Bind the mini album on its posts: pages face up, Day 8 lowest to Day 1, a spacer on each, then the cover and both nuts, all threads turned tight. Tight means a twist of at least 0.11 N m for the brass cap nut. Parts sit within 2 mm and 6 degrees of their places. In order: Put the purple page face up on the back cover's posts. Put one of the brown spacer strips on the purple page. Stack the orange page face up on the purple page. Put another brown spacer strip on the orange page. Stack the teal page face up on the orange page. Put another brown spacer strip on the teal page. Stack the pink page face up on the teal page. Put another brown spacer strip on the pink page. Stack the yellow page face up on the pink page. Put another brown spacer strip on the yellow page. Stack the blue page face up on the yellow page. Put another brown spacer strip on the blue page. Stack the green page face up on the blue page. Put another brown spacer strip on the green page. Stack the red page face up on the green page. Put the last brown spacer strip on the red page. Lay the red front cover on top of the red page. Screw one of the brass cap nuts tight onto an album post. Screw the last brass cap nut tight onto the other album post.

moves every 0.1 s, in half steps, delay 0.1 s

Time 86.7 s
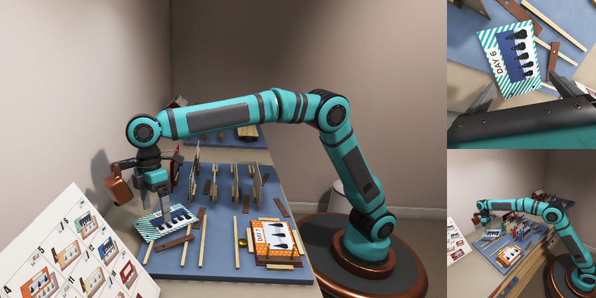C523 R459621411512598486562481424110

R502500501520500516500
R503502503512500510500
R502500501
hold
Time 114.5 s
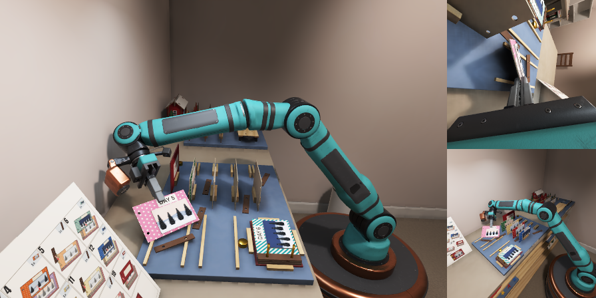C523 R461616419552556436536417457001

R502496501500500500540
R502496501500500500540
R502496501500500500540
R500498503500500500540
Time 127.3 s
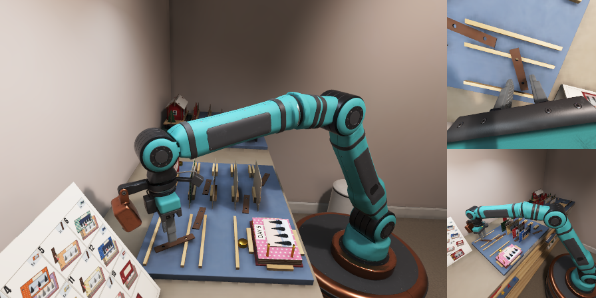C523 R472622392510599500545495411034

R503520504502500501500
R501528503
R501530503
R502526501
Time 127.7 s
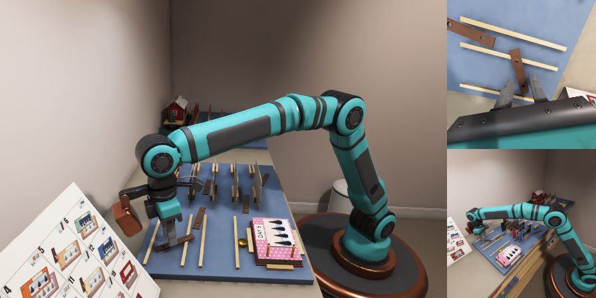C523 R472627392510599501545496411034

R502518501
R502510501
hold
hold
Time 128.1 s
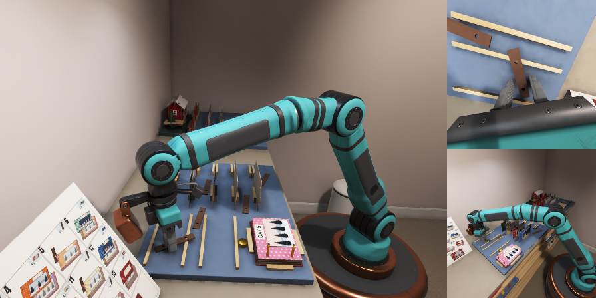C523 R472630392510599501545496411034

hold
R501496503500500500482
hold
hold
hold
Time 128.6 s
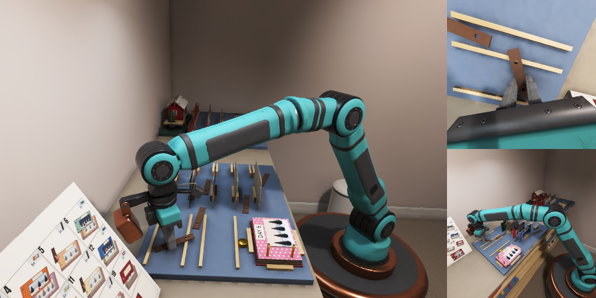C523 R472630392510599501545496411019

hold
R502496501499500502495
hold
hold
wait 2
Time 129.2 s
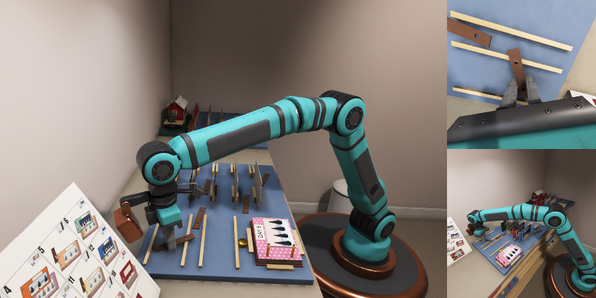C523 R472630392509600501545496411019

R501490503
R504480502
R515460501500502500500
R534446499502506501500
R566446497501514503500
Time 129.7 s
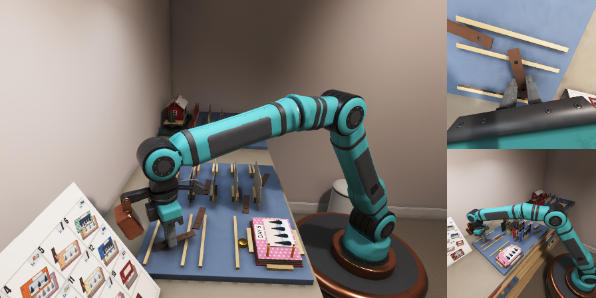C523 R473626392510600501544496410019

R596458495502520505500
R619468495502524505500
R629474493501526507500
R631478494500528506500
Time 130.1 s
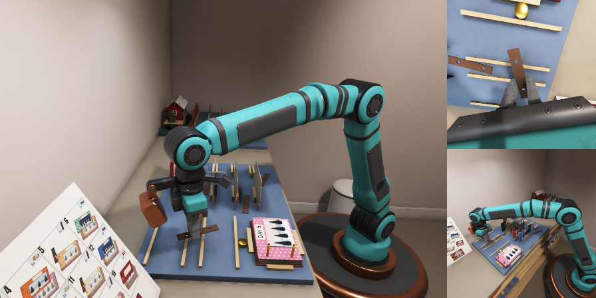C523 R489620391507600501533499406019

R631478493500528506500
R629478493501528504500
R629478493499526504500
R627478494499526504500
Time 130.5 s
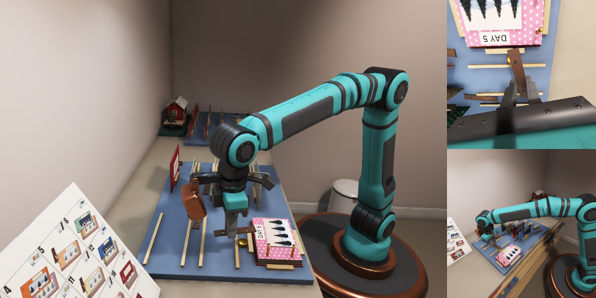C523 R512616389503600501517500401019

R626480494499526504500
R605486495500522504500
R580492497500516504500
R546498499
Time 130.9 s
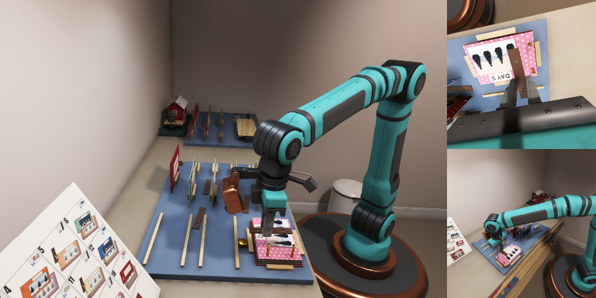C523 R533614388500600500502500400019

R522502500500504500500
hold
hold
hold
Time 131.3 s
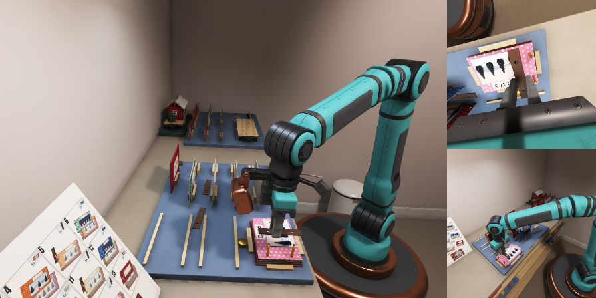C523 R536614388499600500499500400019

hold
R502498496
R502498490
R502498476
R500498468
R500502468
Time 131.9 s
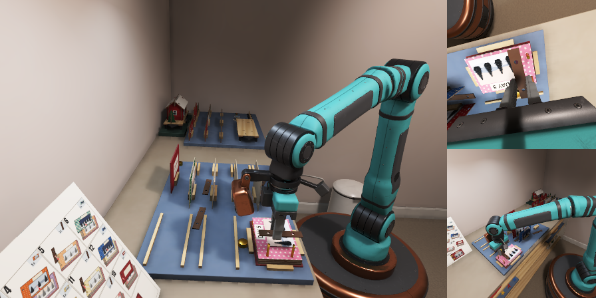C523 R537614386500600500499500400019

R500504476
R502508486
R502512494
R502518500
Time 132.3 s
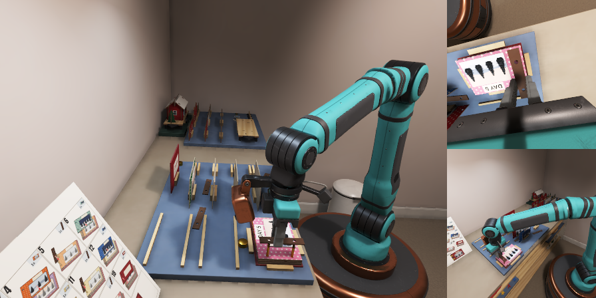C523 R536615381499600500499500400019

R502526502
R502536504
R500542502
R500536502
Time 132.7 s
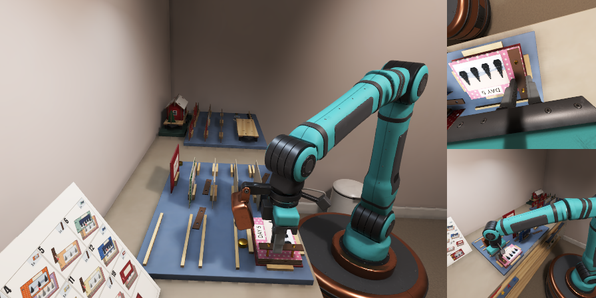C523 R536620381500600500499500400019

R502526502
R502512502
hold
hold
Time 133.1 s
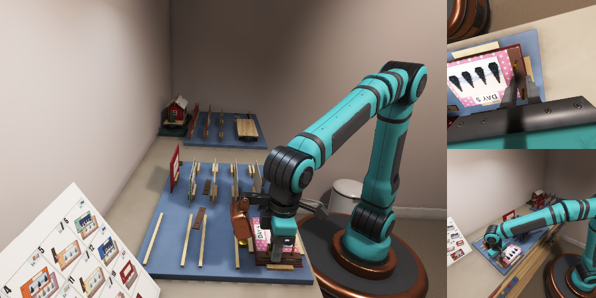C523 R536626381499600500499500400019

R502500502500500500510
R502500502500500500509
hold
hold
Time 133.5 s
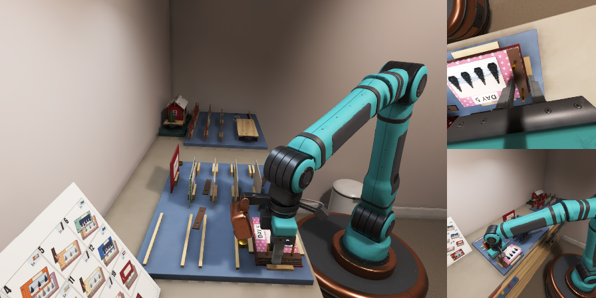C523 R536626381499600500499500400028

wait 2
R502490502
R502474502498500500496
R502440502
R500406504
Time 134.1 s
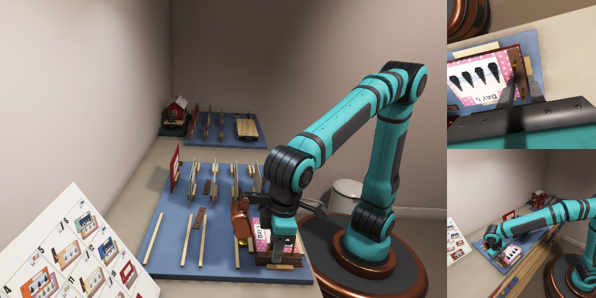C523 R536625381500600500499500400028

R498388508500496500500
R494388514500492500500
R486416532500480500500
R475446552500468500500
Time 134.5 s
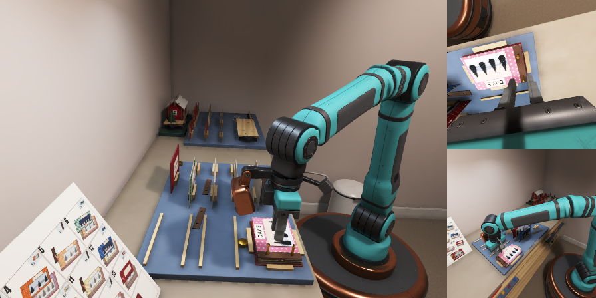C523 R536608382499600500501500400024

R467472571500458500500
R462484579500454500500
R462490581502454500500
R462492581502452500500
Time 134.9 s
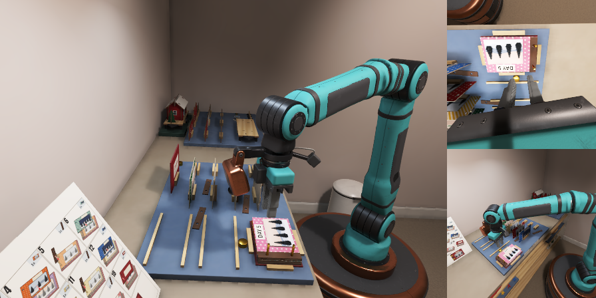C523 R530601392500600499523499403024

R460492580502452501500
R459492581500452500500
R460492581500452500500
R461492582500452500500
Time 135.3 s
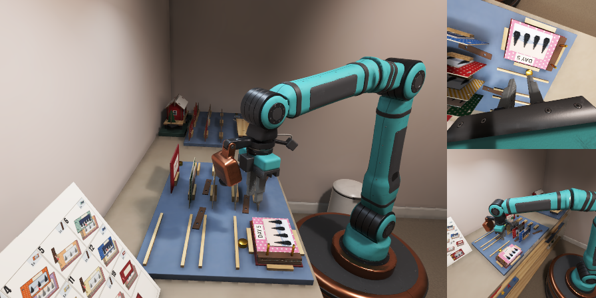C523 R523600406500600500551500414024

R461490580502452501500
R462490582502452501500
R461492582500452500500
R461492582500452500500
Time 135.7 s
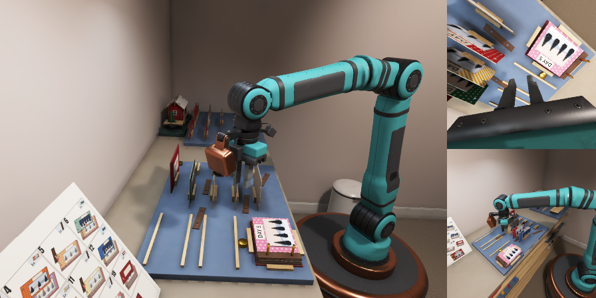C523 R516599420500600500574500433024

R461492579500452500500
R460492580501452502500
R460492580501452502500
R461492581500452500500
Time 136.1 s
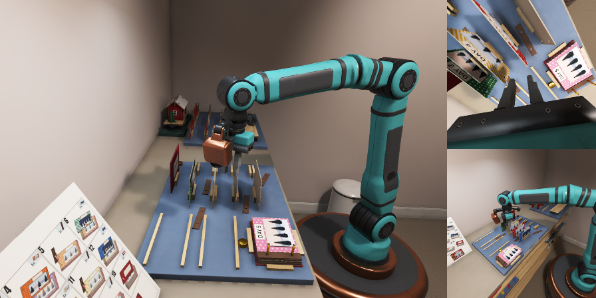C523 R509598434500600500590500457024

R463492581500454500500
R463492578502456499500
R470498566502462502500
R477506550502470500500
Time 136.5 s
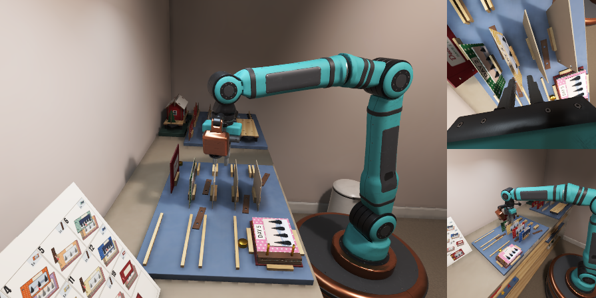C523 R502597448500600499599500485024

R487512529500482500500
R495512514
hold
R502502502
